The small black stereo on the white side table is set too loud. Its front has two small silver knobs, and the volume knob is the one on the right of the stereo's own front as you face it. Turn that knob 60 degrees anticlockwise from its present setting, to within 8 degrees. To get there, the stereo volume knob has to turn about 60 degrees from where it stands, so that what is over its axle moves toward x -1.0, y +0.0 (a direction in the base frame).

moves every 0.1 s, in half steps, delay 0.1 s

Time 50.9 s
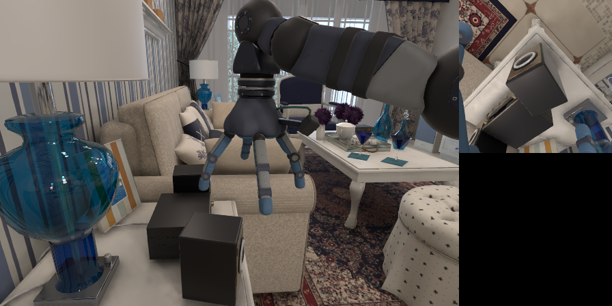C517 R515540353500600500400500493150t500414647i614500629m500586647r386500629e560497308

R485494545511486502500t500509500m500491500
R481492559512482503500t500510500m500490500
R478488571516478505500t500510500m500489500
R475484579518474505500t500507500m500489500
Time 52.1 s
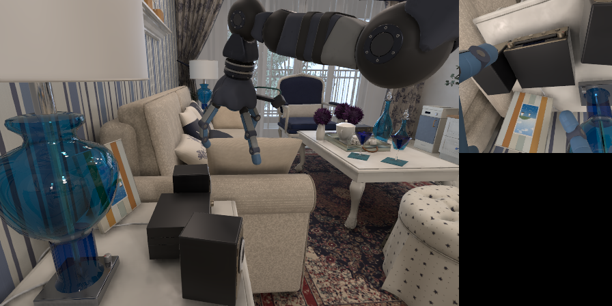C517 R502530396485595528417503445093t500441647i614500629m500551647r386500629e553486330

R487470561514472504500t500507500m500488500
R491468558514472504500t500508500m500488500
R492466554514470504500t500509500m500494500
R492466550514470504500t500511500m500494500
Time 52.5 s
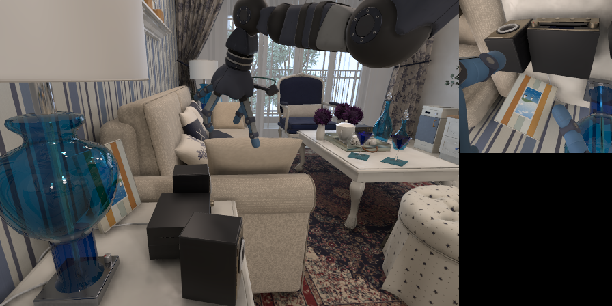C517 R499523410476591534430508429070t500451647i614500629m500537647r386500629e554480339

R491466547514472504500t500511500m500495500
R495464544513472506500t500511500
R496462540513470506500t500504499m500494498
R498462537513470506500t500514495i497500503m500480492r503500503
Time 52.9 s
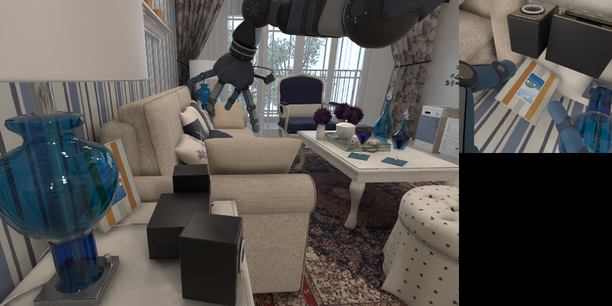C517 R497515420465586536447514416051t500464647i614500629m500531647r386500629e555473347

R501462532511472505500t500503500i501500500m500500499r499500500
R503460528511472505500t500503499i500500501m500497499r500500501
R504458524513470506500t500497502i501500499m500510504r499500499
R507458519512470508500t500499501
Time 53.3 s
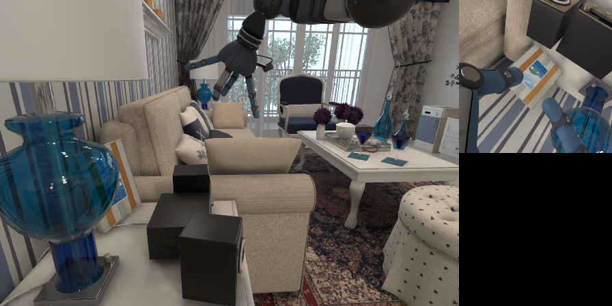C517 R497507427454581535466521408036t500471646i614500629m500523644r386500629e559465355

R512458515510472506500
R511456512510472506500
R512454508510472506500
R517454504509472508500m500501500
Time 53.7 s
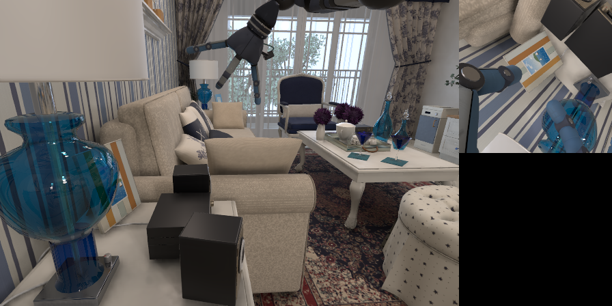C517 R499497431443576531486528405043t500470647i614500629m500529647r386500629e564457361

R517458499507474507500
R517464496506478506500
R512472496506484506500
R509480497504488505500
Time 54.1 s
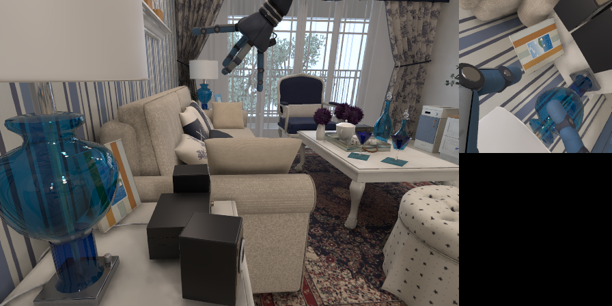C517 R502488430434571524502534406044t500470647i615500629m500530647r385500629e569449366

R504490498
hold
hold
hold
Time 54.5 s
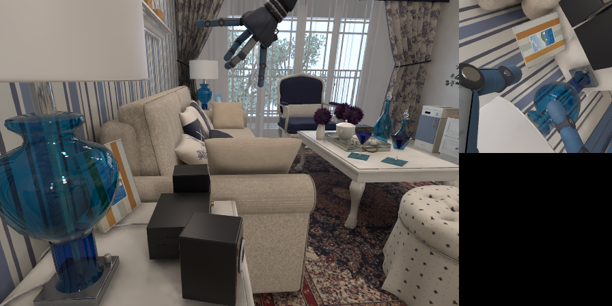C517 R503485430431569522506536407044t500470647i615500629m500530647r385500629e571447367

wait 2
R500502500
R500506500e500504500
R500512500e500512500
R500520500e499520502
R500526500e499526502
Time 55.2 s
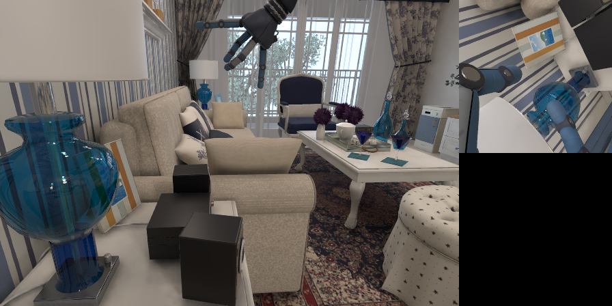C517 R503486430431569522506536407044t500470647i615500629m500530647r385500629e571448367

R500530500e500530500
R500536500e500536500
R500544500e500542500
R500550500e501546498
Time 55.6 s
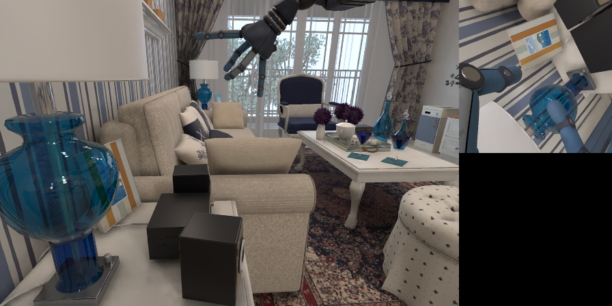C517 R503493430431569522506536407044t500470647i615500629m500530647r385500629e571455367

R500546500e501544498
R500542500e500542500
R500542500e500542500
R500540500e500538500
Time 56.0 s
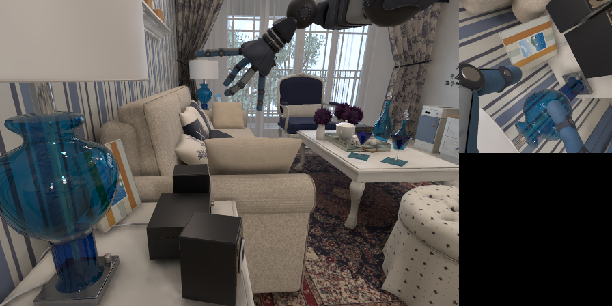C517 R503503430431569522506536407044t500470647i615500629m500530647r385500629e571464367

R500536500e500534500
R500534500e500534500
R500534500e500536500
R500536500e499536502
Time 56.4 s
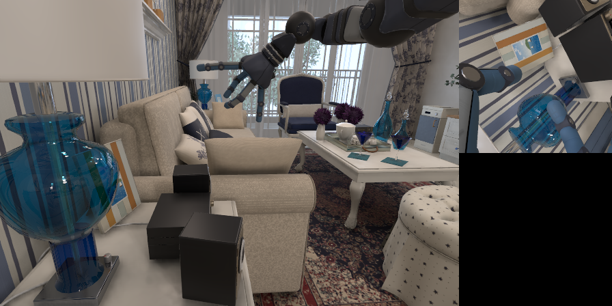C517 R503512430431569522506536407044t500470647i615500629m500530647r385500629e571472367

R500536500e499536502
R500536500e500536500
R500536500e500536500
R500534500e500536500
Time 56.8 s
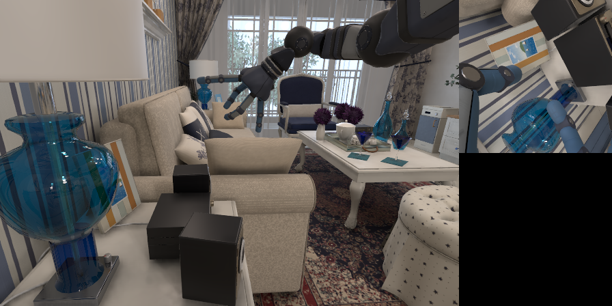C517 R503520430431569522506536407044t500470647i615500629m500530647r385500629e571480367

R500536500e499536502
R500538500e499538502
R500542500e500540500
R500538500e500538500
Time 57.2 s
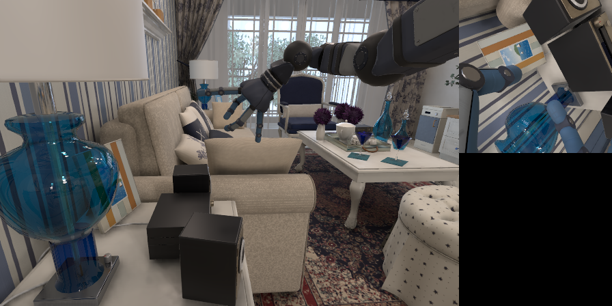C517 R503528430431569522506536407044t500470647i615500629m500530647r385500629e571489367

R500538500e500536500
R500534500e500534500
R500532500e500534500
R500534500e499536502
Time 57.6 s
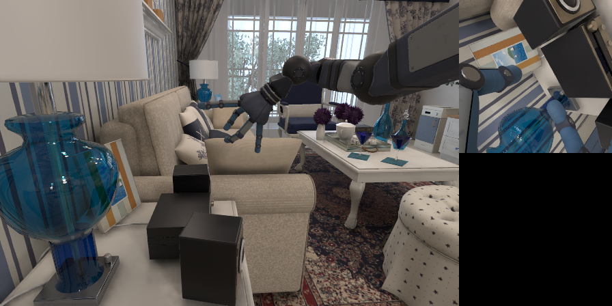C517 R503536430431569522506536407044t500470647i615500629m500530647r385500629e571497367

R500538500e499538502
R500540500e500538500
R500538500e500536500
R500534500e500534500
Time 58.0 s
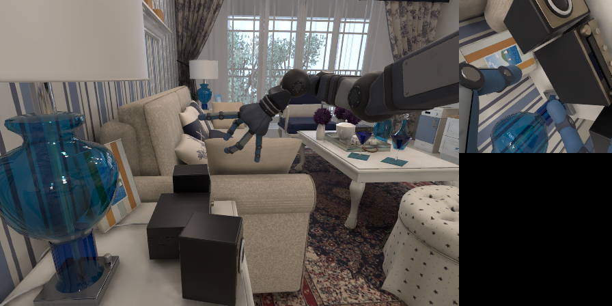C517 R503544430431569522506536407044t500470647i615500629m500530647r385500629e571505367

R500534500e500536500
R500536500e500538500
R500538500e500538500
R500540500e500538500
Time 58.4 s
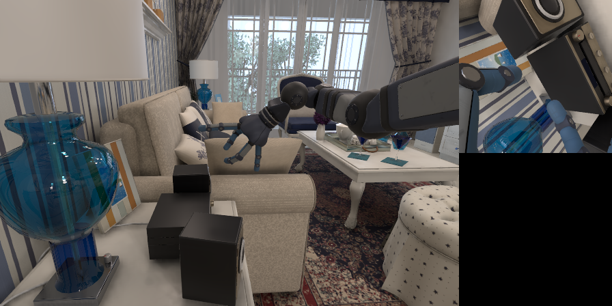C517 R503552430431569522506536407044t500470647i615500629m500530647r385500629e571513367

R500538500e500536500
R500536500e500534500
R500532500e500534500
R500532500e499534502
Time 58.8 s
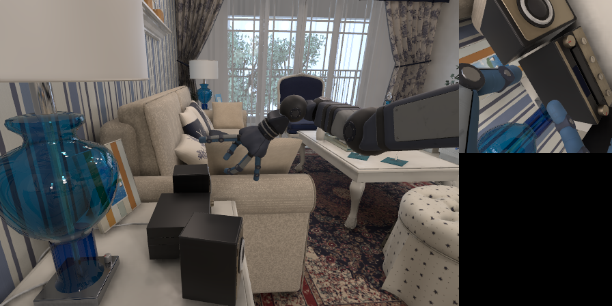C517 R503560430431569522506536407044t500470647i615500629m500530647r385500629e571520367

R500536500e499538502
R500540500e500540500
R500540500e500538500
R500538500e500536500
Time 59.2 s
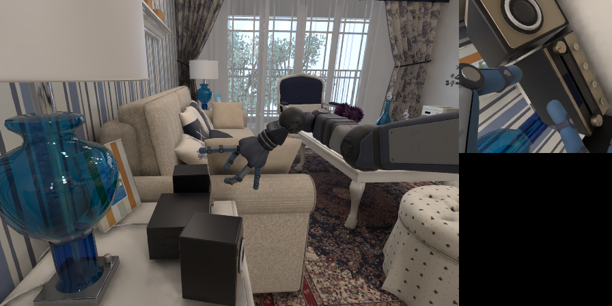C517 R503568430431569522506536407044t500470647i615500629m500530647r385500629e571529367

R500536500e500536500
R500534500e500536500
R500536500e499536502
R500534500e499536502
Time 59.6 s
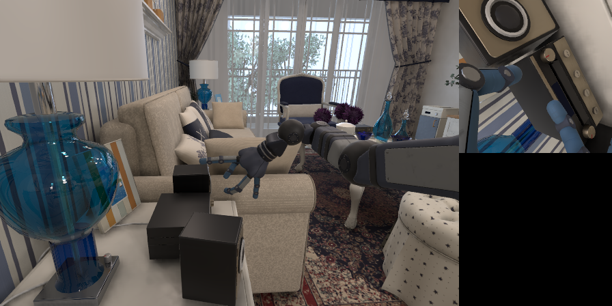C517 R503576430431569522506536407044t500470647i615500629m500530647r385500629e571537367

R500528500e501534503
R500522500e501526503
R500516500e499516502
R500508500e499508502
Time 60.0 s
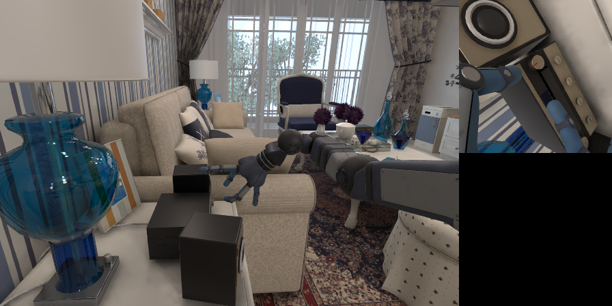C517 R503582430431569522506536407044t500470647i615500629m500530647r385500629e571544367

R500504500
hold
hold
hold
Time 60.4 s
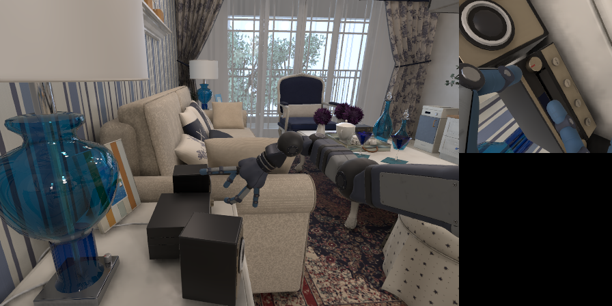C517 R503583430431569522506536407044t500470647i615500629m500530647r385500629e571545367

R486520507t500503500m500497500
R471536515t500502499i499500500m500496499
R466542516t500506498i496500504m500491497r504500504
R468542517t500502500i501500500m500498500r500500499
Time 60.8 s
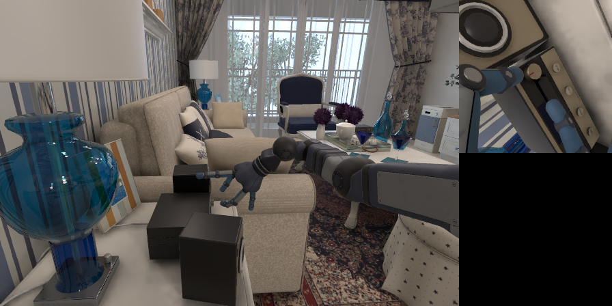C517 R499588432431569521507536407039t500472646i614500630m500527646r385500629e569544367

R473534513t500503501m500498501r500500499
R477522509t500502501m500498501r498500498
R482514505t500504500m500496500
R486508503t500501500m500499500
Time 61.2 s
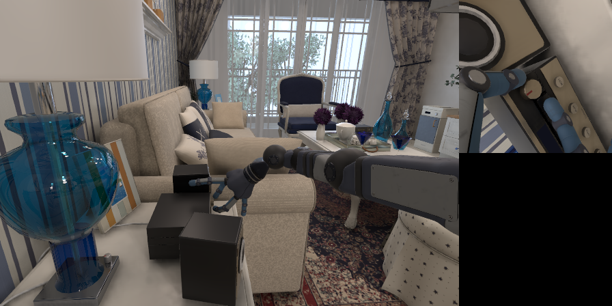C517 R493594434431569521507536407032t500476646i614500629m500524646r386500629e564540368

Rt500504499i498500502m500494498r502500502
Rt500507497i494500505m499490496r506500505
R497502501t500505498m499493497r506500505
Rt500505498i494500505m500493497r506500505
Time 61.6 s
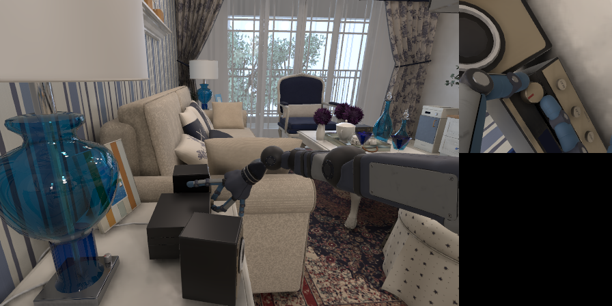C517 R492595434431569522507536407020t500481645i611500632m500517644r388500631e563539368

Ri494500505r506500505
Ri493500505m500494498r507500505
Rt500503499i493500505r507500505
Ri493500504r507500504
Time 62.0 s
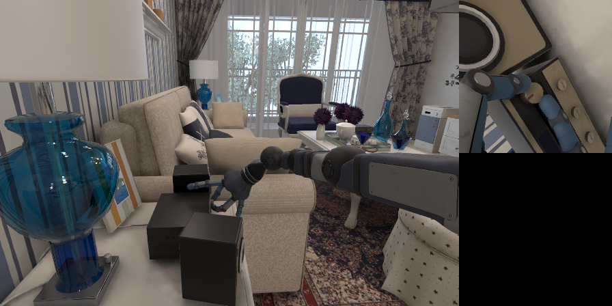C517 R492595434431569522506536407018t500482644i604500638m500516644r396500637e563539368

Rt500504499i493500504r507500504
Ri494500504r507500504
Ri494500503m500493497r507500504
R498500499509500501500r507500504
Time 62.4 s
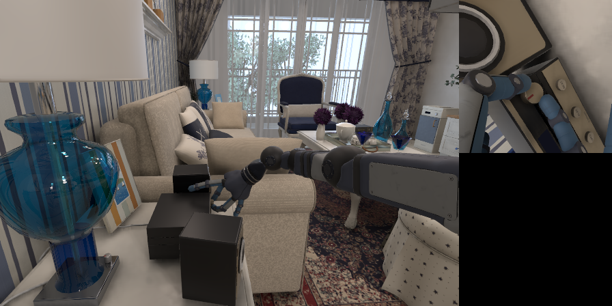C517 R492595434431569522506536407018t500483645i597500642m500516644r403500642e563539368

R498502499518500502500t500504498i498500501
R499502497525500502500i497500501m499492497
R498502499532500502500i497500501m500493497
R498502496536500504500i497500501
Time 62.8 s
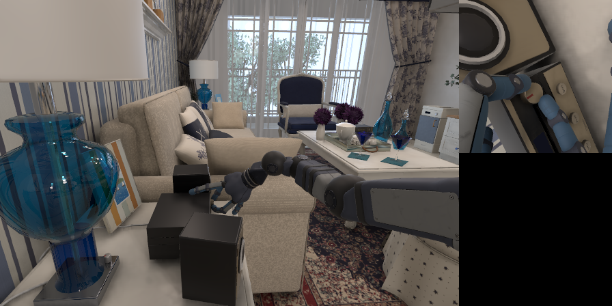C517 R492595434431565531506549413017t500483645i592500644m500516644r409500645e564552363

R498502496536500504500i498500501
R499502497534500503500
R499502497534500503500
R498502499528500504500
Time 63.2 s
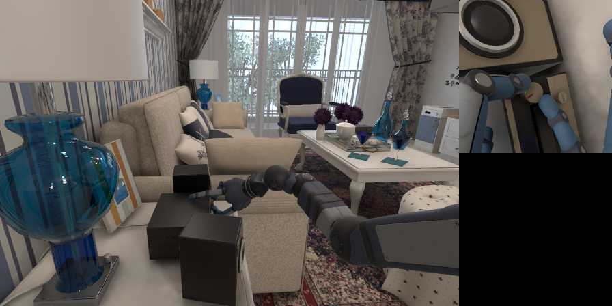C517 R492595434430554547506569428017t500482645i590500645m500516644r409500645e565569352

R498502499522500502500t500503499m500495498
R498500499513500501500t500501499m500498499
Rt500499500m500501500
hold
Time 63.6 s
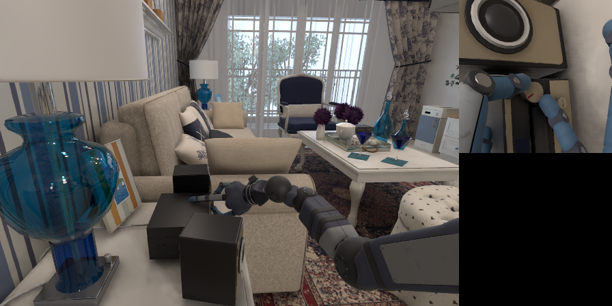C517 R492595434429546553505579438018t500482645i590500645m501517645r409499645e565576346

Rt500499500
R500502500t500499500m499501500
Rt500498500
R503500502491500499500
R508500503482500498500r500502500
R507498504475500498500
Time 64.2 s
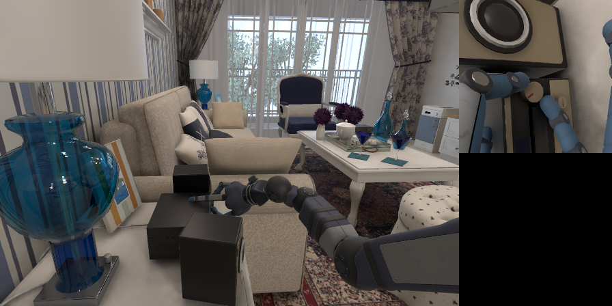C517 R492595434429547552505577436023t500480645i590500645m500518645r409499645e565576346

R502498504469500497500t500499501i511500495m500502501r490500495
R500496504466500497500t500498501i514500492m500504501r484500490
R500496504466500497500i514500492r483499489
R501496503466500497500t500498501i510500493m500503501r487500490
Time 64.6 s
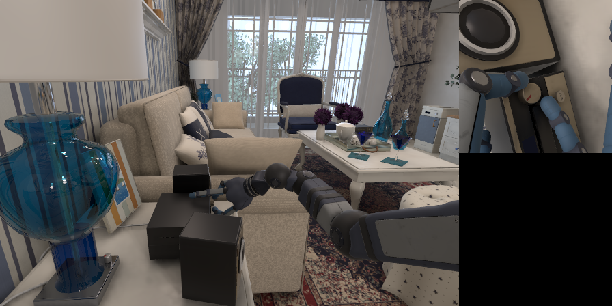C517 R493595434430558541505561421025t500478646i598500642m500520645r402500641e565565355

R501496503466500497500i511500492m500502501r490500492
R501496503472498496500i509500493
R499498502478498498500i507500494r496500497
R501500498487500499500r498500498
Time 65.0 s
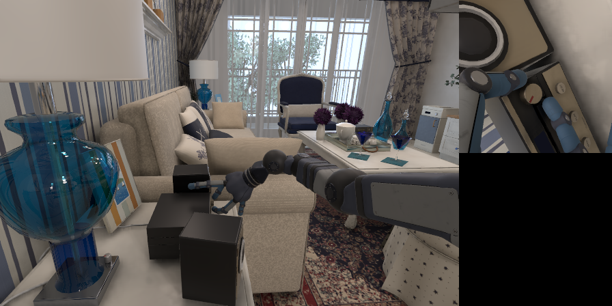C517 R493595435431567526506541409030t500477647i611500633m500523646r388500631e564547365

Rr499500499
Ri503500497
hold
hold
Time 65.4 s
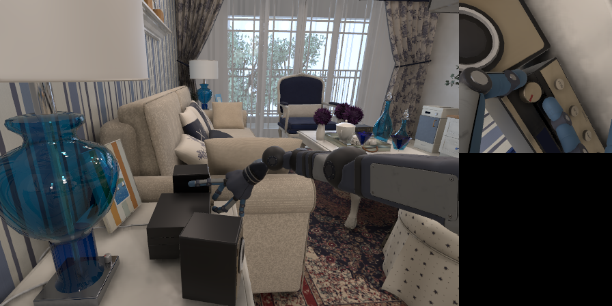C517 R493595434431569522506536407030t500476647i612500632m500523647r386500629e564539368

hold
R494502501t500501500i503500497m500499500
R490500501499500497500t500504498i502500498m500495498r501500501
Rt500502500i503500498m500499500r499500500
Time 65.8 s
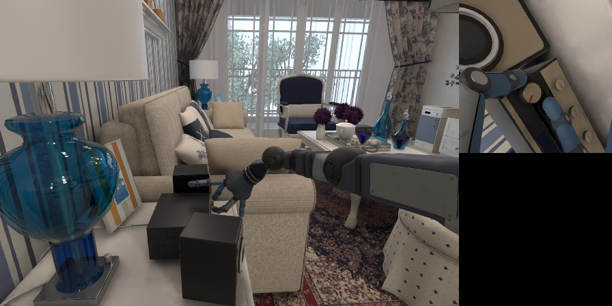C517 R493595434431569522506536407030t500477647i612500632m500523647r386500629e563538368

Rt500504500m499496500
Rt500506501m499494501
Rt500504500
Rt500505500
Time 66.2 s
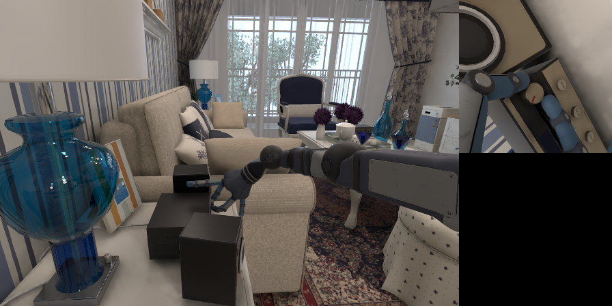C517 R492595434432570522507535407021t500481647i614500630m501519646r386500630e562537368

Rt500502498m499497498r499500499
Rt500506497i496500504m499492495r501500501
R497502501t500507496i494500505m499489494r505500504
Rt500505498i494500505m499493497r507500506
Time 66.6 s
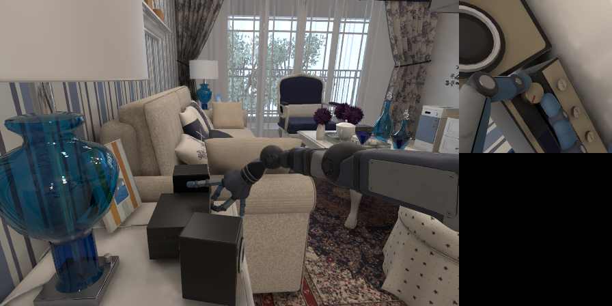C517 R492595434432570522507535407018t500483646i614500630m501517647r387500631e562537368

R499500502502500501500t500502499i494500505m499496499
R498500499509500501500i494500505m499496498
R498500499518500502500t500503499i495500503r501500500
R499502497527500503500i499500501m498493497
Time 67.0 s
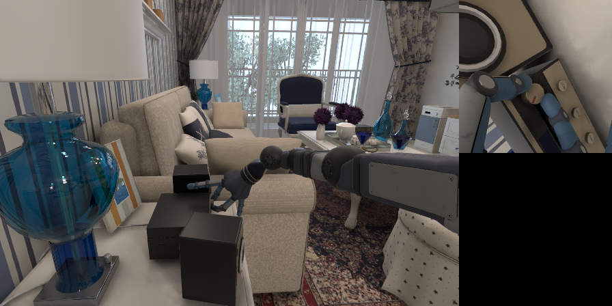C517 R492595435432569523507538408018t500483646i607500635m501518647r394500636e563542367

R499502497531500503500t500504498m499492496r501500500
R498502496534500503500t500505498i501500499m499491496r507500504
R498502496536500504500t500506497i499500501m500490495
R499502497534500505500t500507497i497500502m499490495r507500504
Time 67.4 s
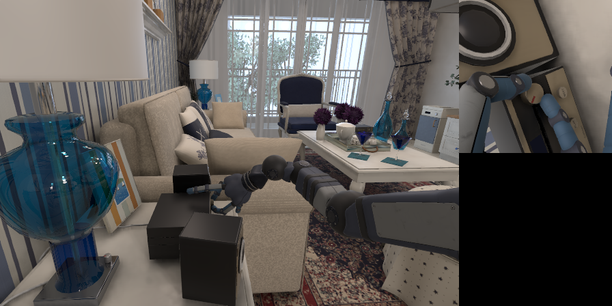C517 R492595434431562538507557418018t500483646i605500637m501517646r396500637e564561358

R499502497533500504500i496500503r507500504
R499502497529500502500r507500504
R498502499522500502500t500504498i498500501m499494497r504500502
R498502499513502501500t500501499i501500499m500498499r499500499
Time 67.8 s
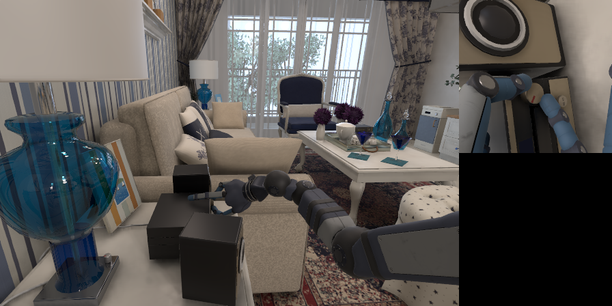C517 R492595434430550551505575434017t500483646i601500640m501517646r405500642e565574348

Rt500499500i502500498m500501500r495500497
R498500499500500500500
Rt500499500m500501500
Rm500501500
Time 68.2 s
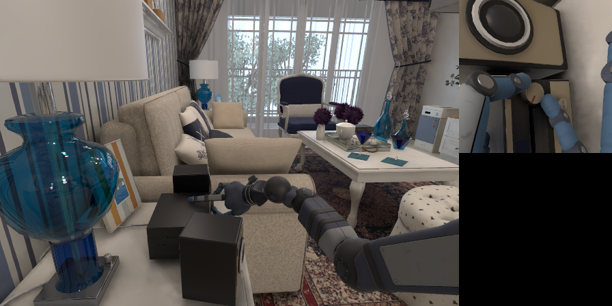C517 R492595434430546554505579439020t500482647i598500642m501518646r403500641e565577345

Rt500497500i505500497m500503500
Rt500495500m500504500
Rm500503500
Ri505500496m499502500r493500496
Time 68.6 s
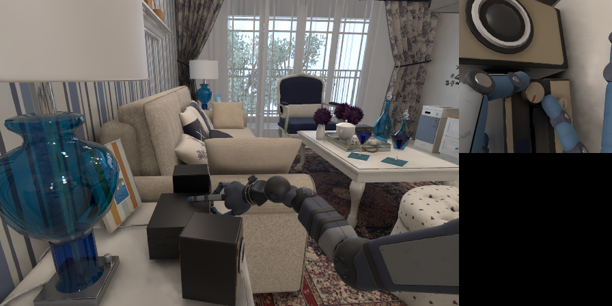C517 R492595434430546554505579438025t500479647i600500641m501520646r402500640e565577345

Ri505500496m499502500r489500493
Ri510500492r488500492
Ri512500491r491500494
hold
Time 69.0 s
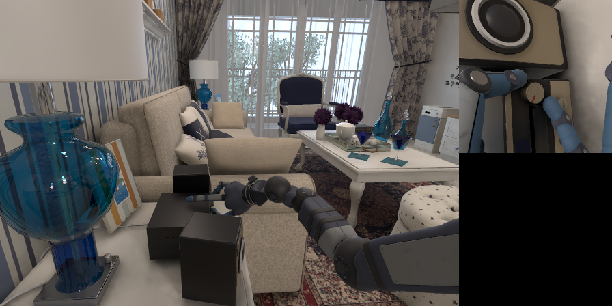C517 R492595434430546554505579438030t500476647i603500639m501523646r392500635e565577345

hold
Ri502500498r499500499
hold
R497500501
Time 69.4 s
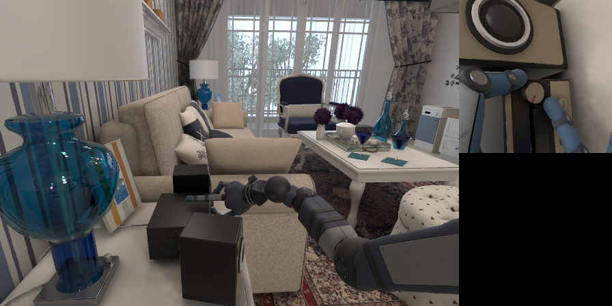C517 R492595434430546554505579438031t500476647i613500631m501523646r389500632e565577345

hold
Rm499500501
R500500500
hold
R501500498t500498500i501500499m499503500r497500497
R511498498t500495500m499507500
R527494496501500503500t500499500m499504500
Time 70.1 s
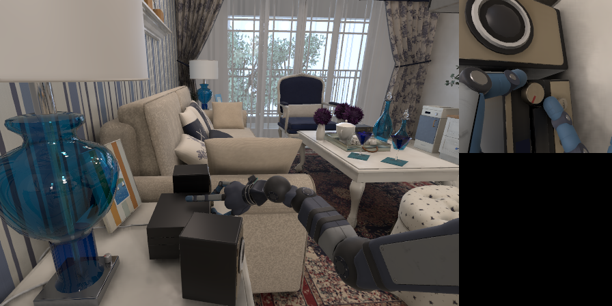C517 R492595434430546554505579439031t500476647i613500631m501523647r388500632e565577345

R545490489t500497500i501500499m499504500
R560486484i501500499m500501500r497500498
R571480482t500494500m500504500
R578478479t500492500m500507500r496500497
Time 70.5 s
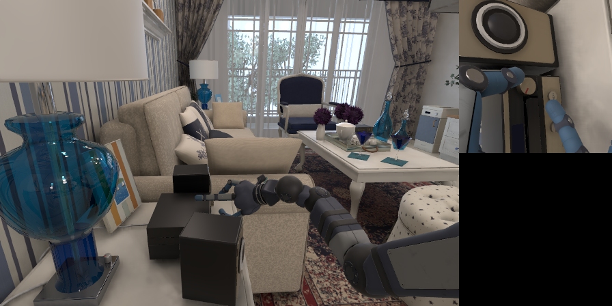C517 R501593432429545554504579439040t500472647i614500630m500528647r388500632e570579344

R572480480t500490500m500510500r498500498
R561484482t500489500m500512500
R544488488t500489500m500512500
R527494491t500489500m500512500r498500498
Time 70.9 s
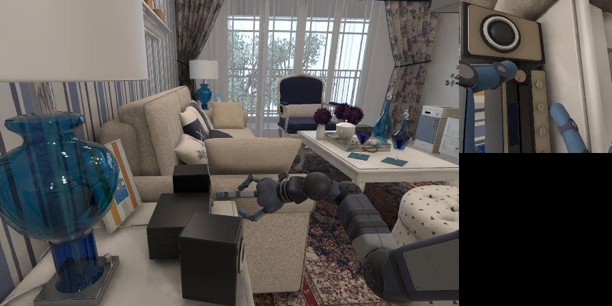C517 R516589427429545554503579439059t500462647i614500629m500537647r387500630e579581343

R512496496t500489500m500512500r497500497
R503498499t500489500m500512500
Rt500488500m500512500
Rt500489500m500512500
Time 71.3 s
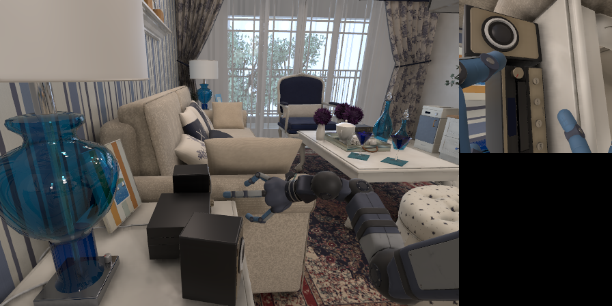C517 R520588426429545554504579439087t500448647i614500629m500551647r388500631e582581343

hold
hold
hold
hold
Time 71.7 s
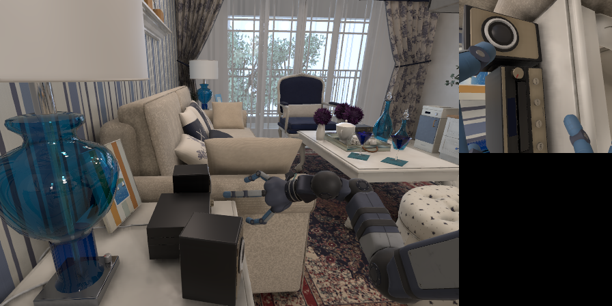C517 R520588426429545554504579439108t500438647i614500629m500562647r388500631e582581343

hold
hold
hold
hold
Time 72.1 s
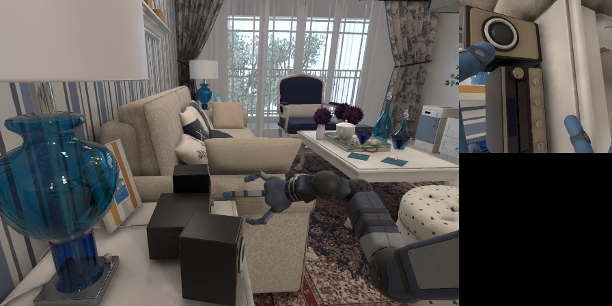C517 R520588426429545554504579439109t500437647i614500629m500563647r388500631e582581343

hold
hold
